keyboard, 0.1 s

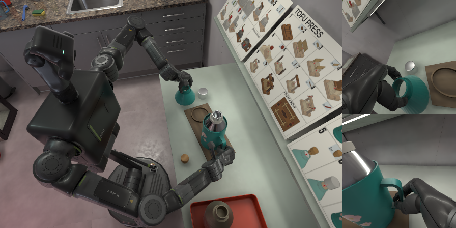R 190 954 454, -12 71 70, 98 0 17, 0, tips 15 42 124, 24 50 125, 6 50 125, -10 41 61, -22 40 56. L 24 889 808, 1 100 0, -69 0 -72, 48, tips 15 -15 124, 24 -77 125, 6 -78 125, -10 -40 60, -21 -40 54. Base. Camera 1849, -5 82 58, 100 7 0

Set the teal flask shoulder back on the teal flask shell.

L> d6 r20 s12 q1 x15 little 0 -1 -1
